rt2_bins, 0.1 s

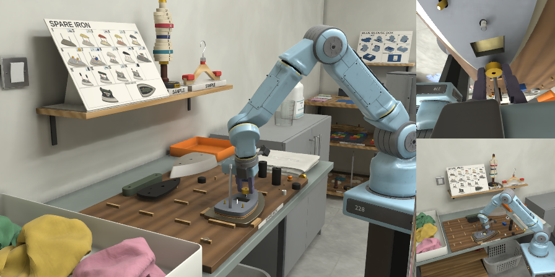R 448 -275 78, -25 -6 -97, 27 -96 -1, 26. Base. Camera 1424 517 513, -69 -69 -22, -70 71 0

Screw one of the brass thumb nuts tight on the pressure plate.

0 128 128 129 128 128 128 254 128 128 128
